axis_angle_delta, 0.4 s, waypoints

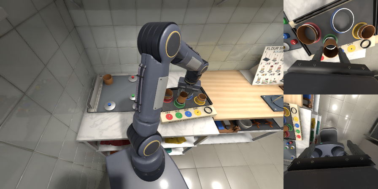R 369 -79 463, 0 0 -100, 0 -100 0, 110. L 404 374 158, 0 0 -100, 79 -61 0, 50. Base. Head 68 52. Camera 0 71 717, 23 57 -79, 93 -37 0

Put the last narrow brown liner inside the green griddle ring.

right position: 0.0 0.0 0.0; rotation: 0.55 -0.80 0.23 0.1
left position: 0.0 0.1 -0.8; gripper: 4.8
base: 0.0 0.0 0.0
head: -0.1 0.0
